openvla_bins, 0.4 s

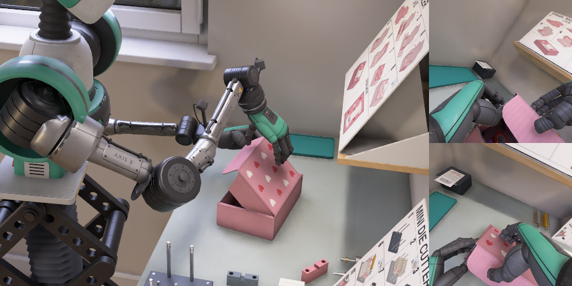R 126 12 1530, -19 67 72, 92 38 -12, 72, tips 15 3 124, 21 90 125, 4 90 125, -13 91 122, -27 93 108. L 134 25 1606, 67 57 -47, -73 41 -54, 0, tips 18 -41 123, 21 -56 127, 4 -54 126, -12 -48 121, -28 -49 109. Base. Camera 1704, 2 -88 -48

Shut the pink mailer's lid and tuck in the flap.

128 130 129 128 128 128 191 128 128 128 128 128 128 128 128 128 128 128 128 128 128 128 128 128 128 128 128 128 0 128 128 128 128 128 128 128 128 128 128 128 128 128 128 128 128 128 128
